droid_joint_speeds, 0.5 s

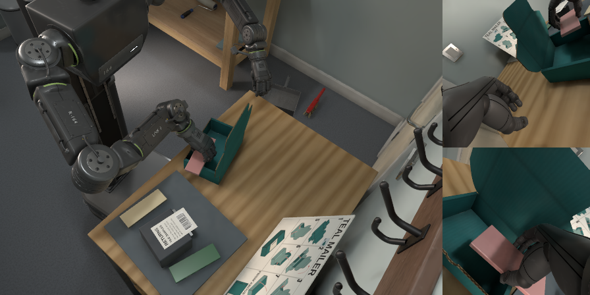R joints 73 29 -104 120 28 -76 91, 433 -16 921, -1 0 -100, 97 23 0, 43, tips 13 10 105, 18 67 106, 4 66 106, -10 66 102, -23 61 92. L joints 13 77 -32 112 84 -35 -18, 461 305 950, 11 -9 -99, -76 64 -14, 18, tips 13 -24 105, 17 -54 105, 4 -54 105, -10 -55 102, -23 -57 92. Torso joints 797. Base. Camera 759 -546 1868, -25 51 -83, 85 52 7

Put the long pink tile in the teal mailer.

[0.22, -0.42, -0.27, -0.29, 0.17, 0.06, 0.36, 0.65, 0.000, 0.000, 0.000, 0.000, 0.000, 0.000, 0.000, 0.000, 0.000, 0.000, 0.000, 0.000, 0.000, 0.000, 0.000, 0.00, 0.00, 0.00, 0.01, -0.02, 0.00, 0.02, 0.78, 0.000, 0.000, 0.000, 0.000, 0.000, 0.000, 0.000, 0.000, 0.000, 0.000, 0.000, 0.000, 0.000, 0.000, 0.000, 0.001, 0.000, 0.000, 0.000]
